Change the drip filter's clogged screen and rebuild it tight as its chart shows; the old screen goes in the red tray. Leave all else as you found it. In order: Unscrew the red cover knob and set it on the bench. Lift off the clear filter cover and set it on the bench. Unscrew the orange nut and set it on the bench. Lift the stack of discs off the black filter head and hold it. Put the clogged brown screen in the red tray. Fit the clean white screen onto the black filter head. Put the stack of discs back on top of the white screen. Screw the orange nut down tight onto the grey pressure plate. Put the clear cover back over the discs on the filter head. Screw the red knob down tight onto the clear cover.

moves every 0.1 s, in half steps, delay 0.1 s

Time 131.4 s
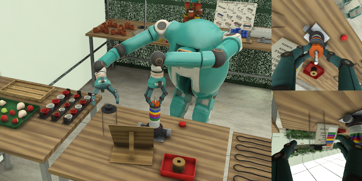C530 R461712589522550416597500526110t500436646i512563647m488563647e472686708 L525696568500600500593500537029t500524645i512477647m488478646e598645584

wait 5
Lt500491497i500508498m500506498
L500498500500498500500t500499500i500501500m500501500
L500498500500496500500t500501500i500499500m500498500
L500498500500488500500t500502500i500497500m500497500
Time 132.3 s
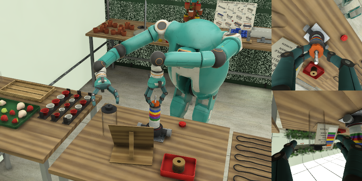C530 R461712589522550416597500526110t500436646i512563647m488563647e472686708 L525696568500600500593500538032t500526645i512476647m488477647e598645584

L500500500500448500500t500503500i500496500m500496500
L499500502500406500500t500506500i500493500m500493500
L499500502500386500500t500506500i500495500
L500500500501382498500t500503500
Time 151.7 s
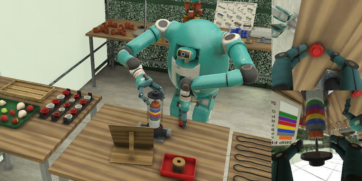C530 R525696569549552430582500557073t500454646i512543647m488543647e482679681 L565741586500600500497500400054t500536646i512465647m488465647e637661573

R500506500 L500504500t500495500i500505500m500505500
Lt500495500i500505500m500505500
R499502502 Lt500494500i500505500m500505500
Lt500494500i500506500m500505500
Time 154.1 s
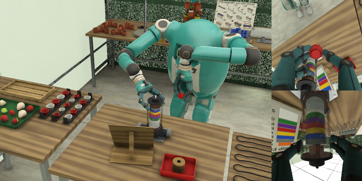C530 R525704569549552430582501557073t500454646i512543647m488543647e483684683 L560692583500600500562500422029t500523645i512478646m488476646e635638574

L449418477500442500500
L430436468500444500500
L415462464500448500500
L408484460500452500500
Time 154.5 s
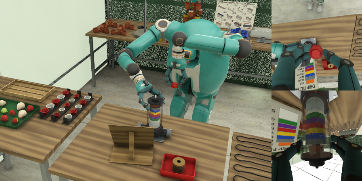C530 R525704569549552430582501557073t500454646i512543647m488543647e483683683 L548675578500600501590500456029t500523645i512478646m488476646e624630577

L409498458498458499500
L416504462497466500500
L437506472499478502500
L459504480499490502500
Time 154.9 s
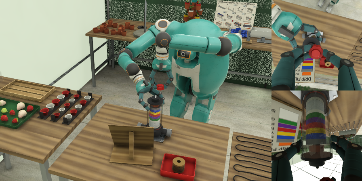C530 R525704569549552430582501557073t500454646i512543647m488543647e483683683 L529674570500600501599500484029t500523645i512478646m488476646e603630584

L481502489
hold
hold
hold
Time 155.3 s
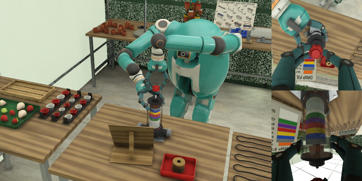C530 R525704569549552430582501557073t500454646i512543647m488543647e483683683 L525675568500600501599500486029t500523645i512478646m488476646e596630588

Rt500514499i500490500m500490500 L500518500
Rt500499500i500500501m500499500 L500532500
Rt500498500i500501500m500501500 L501536498
Rt500497500i500502500m500502500 L501532498
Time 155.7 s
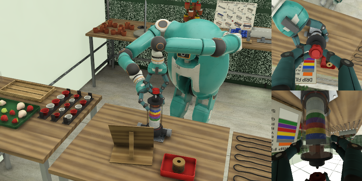C530 R525704569549552430582500557076t500452645i512545647m488545647e483683683 L525679568500600500599500486029t500523645i512478646m488476646e597632587

Rt500497500i500503500m500503500 L500526500
Rt500493500i500508500m500509500 L500520500
Rt500486500i500516500m500516500 L500512500500502500500
R499498502i500515499m500514499 L500504500500512500500
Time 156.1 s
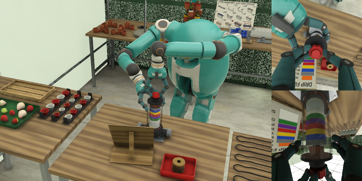C530 R525704569549552430582500557087t500446646i512550647m488551647e483684683 L525684568500600500599500486029t500523645i512478646m488476646e598635586

R490496512t500491500m500509499 L501504498500552500500
R478492529 L501504498498594499500
R467486548i500501500 L500504497498612499500
R459478560t500501500e462488559 L498504499498618499500
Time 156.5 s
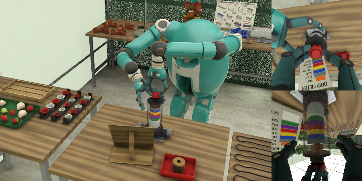C530 R522703573549552430582500557110t500435646i512563646m488562646e481684686 L525684568500600500581500442029t500523645i512478646m488476646e598635585

R454470566t500501500 L500504500500618500500
R454460566 L500504500500618500500
R459452562 L500504500498618499500
R464444554 L500502500498620499500
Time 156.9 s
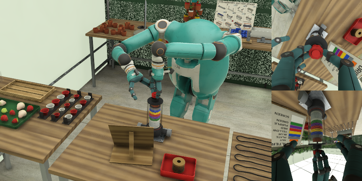C530 R512696587549552430582500557110t500436646i512563646m488562646e473681699 L525684567499600500508500400029t500523645i512478646m488476646e598636585

R473454540 L500502500498620499500
R482468527 L500502500498618499500
R491484513 L500502500498618499500
L502502501498618499500
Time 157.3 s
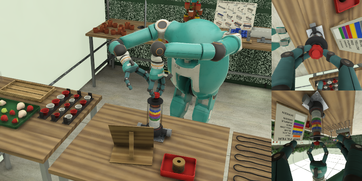C530 R506687595549552430582500557110t500436646i512563646m488562646e469676707 L525684567500600500429500430029t500523645i512478646m488476646e597637586

L502502501500618500500
R501500498 L502502501500620500500
L502502501498620499500
L502502501498618499500
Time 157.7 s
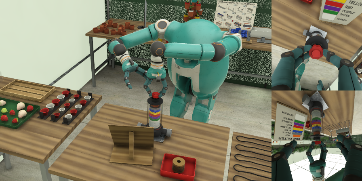C530 R506687595549552430582500557110t500436646i512563646m488562646e469676708 L524684567500600499401500511029t500523645i512478646m488477646e597638586

L502502501500618500500
L504502501500618500500
L504502501500618500500
L503502500500618500500
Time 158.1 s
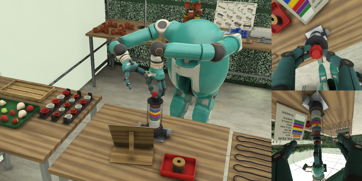C530 R506687595549552430582500557110t500436646i512563646m488562646e469676708 L524684568499600499444500583029t500523645i512478646m488477646e597638586

L503502500500618500500
L504500498500618500500
L504500498498618499500
L504500498498618499500
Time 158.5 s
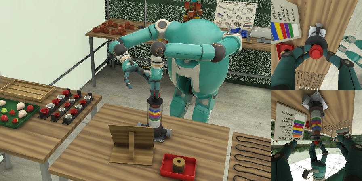C530 R506687595549552430582500557110t500436646i512563646m488562646e469676708 L525684568499600500529500596029t500523645i512478646m488477646e597639585

L504500498500618500500
L503500497500608500500
L501500498500568500500
R500500500 L501500498
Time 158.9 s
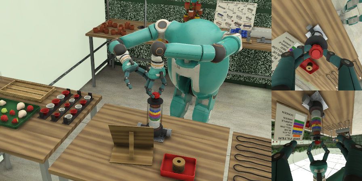C530 R507687595549552430582500557110t500436646i512563646m488562646e469676708 L525684568499600500589501545029t500523645i512478646m488476646e597639585

L501500498500504500500
hold
Lt500482494i500513495m500513496
L501500498500498500500t500494498i500505499m500505499
L500500497500496500500t500501500i500499500m500499500
L500500497500496500500t500502500i500498500m500498500
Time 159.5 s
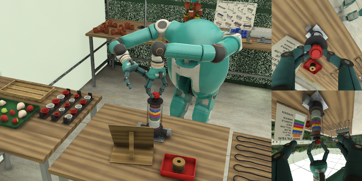C530 R506687596549552430582500557110t500436646i512563646m488562646e469676708 L525684568499600500591501541030t500523645i512478646m488476646e598639585

L501502498500488500500t500503500i500497500m500497500
L500502500500448500500t500503500i500496500m500496500
L500500500501406498500t500506500i500493500m500495500
L499498502500386500500i500493500m500497500
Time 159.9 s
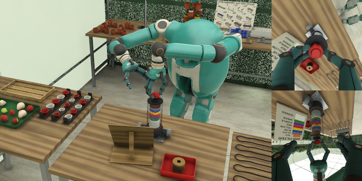C530 R506687595549552430582500557110t500436646i512563646m488562646e469676708 L525685568499600500582501557037t500527645i512474647m488473646e598639585

L499500502500384500500
L500500500502384501500i500499500m500499500
L500500500502382501500
L501500498500382500500
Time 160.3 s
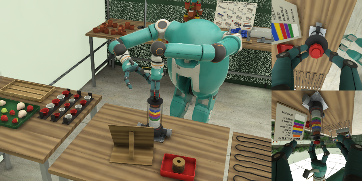C530 R506687596549552430582500557110t500436646i512563646m488562646e469676708 L525684568499600500510500599046t500532645i512468647m488470646e598638585

L500500500500384500500
L500500500500384500500
L500500500500382500500
L498500499502382501500
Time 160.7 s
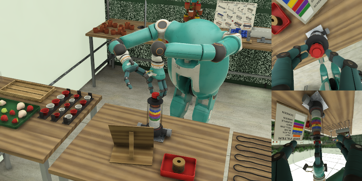C530 R506687595549552430582500557110t500436646i512563646m488562646e469676708 L525684568500600499430500571046t500532645i512469647m488469646e598638585

L498500499502384501500
L500500500500384500500
L500500500500382500500
L500500500500382500500
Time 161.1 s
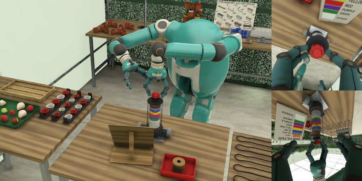C530 R506687595549552430582500557110t500436646i512563646m488562646e469676708 L525684568500600499400500491046t500532645i512469647m488469646e598637585

L501500498500384500500
L500500500502384501500
L500500500502382501500
L500500500501382498500
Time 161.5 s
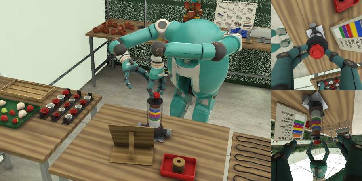C530 R506687595549552430582500557110t500436646i512563646m488562646e469676708 L525684568500600499443499418046t500532645i512469647m488469646e598637585

L500500500501384498500
L500500500500384500500
L500500500500384500500
L500500500502382501500
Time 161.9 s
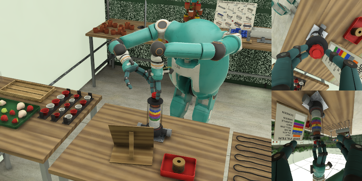C530 R506687595549552430582500557110t500436646i512563646m488562646e469676708 L525684568501600500527500404046t500532645i512469647m488469646e597636586

L500500500502382501500
L500500500500384500500
L500500500500392500500
L500500500500432500500
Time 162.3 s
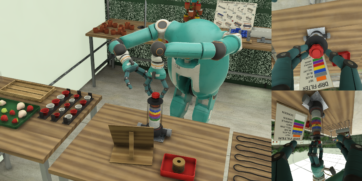C530 R507687595549552430582500557110t500436646i512563646m488562646e469676708 L525684568500600500591500459046t500532645i512469647m488469646e597635586

L501498498500474500500
hold
L500500500
Lt500496500i500504500m500503500
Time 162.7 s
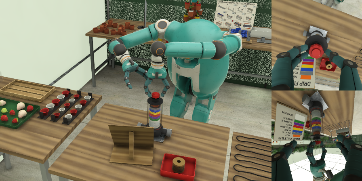C530 R506687595549552430582500557110t500436646i512563646m488562646e469676708 L525684568500600500599500489046t500532645i512469647m488469646e598635586

L500500500500504500500t500495500i500505500m500504500
L500500500i500505500m500504500
L500500500500504500500t500495500i500505500m500504500
L500500500500506500500t500495500i500505500m500504500
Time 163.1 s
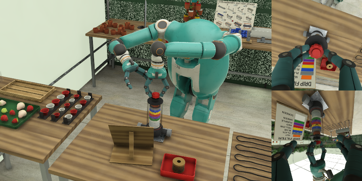C530 R506687595549552430582500557110t500436646i512563646m488562646e469676708 L525684568500600500599500487037t500528645i512473647m488473646e598635586

L500500500500506500500i500505500m500504500
L500500500500504500500t500499500i500501500m500499500
L500500500500504500500t500491498i500507498m500506499
L500500500500512500500t500482493i500513495m500513496
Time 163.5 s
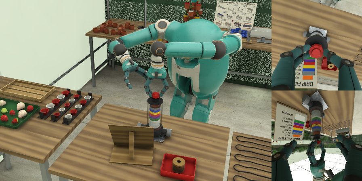C530 R506687595549552430582500557110t500436646i512563646m488562646e469676708 L525684568500600500599500483033t500525646i512476647m488474646e598635586

L500500500500552500500t500477490i500518493m500518494
L500500500500594500500
L500500500500612500500t500477491i500518494m500518494
L500500500500616500500t500478491
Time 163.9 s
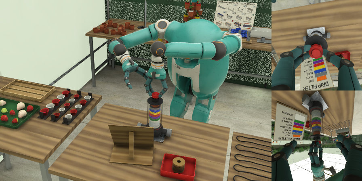C530 R507687595549552430582500557110t500436646i512563646m488562646e469676708 L525684568500600500580500440029t500523645i512477646m488476646e598636586

L499500502500618500500
L499500502500618500500
L500500503500618500500
L500500503500618500500
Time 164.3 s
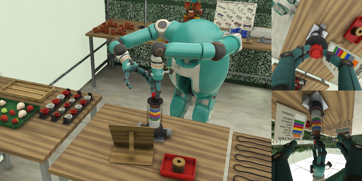C530 R506687595549552430582500557110t500436646i512563646m488562646e469676708 L525684567500600500505500400029t500523645i512477646m488476646e597636586

L500500503498618499500
L503500503497616500500
L503500503500616500500
L502500501500618500500
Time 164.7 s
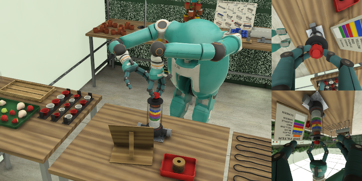C530 R506687595549552430582500557110t500436646i512563646m488562646e469676708 L525684568500600500426500432029t500523645i512478646m488477646e597637586

L502500501500618500500
L504500501500618500500
L504500501498616499500
L503500500498616499500
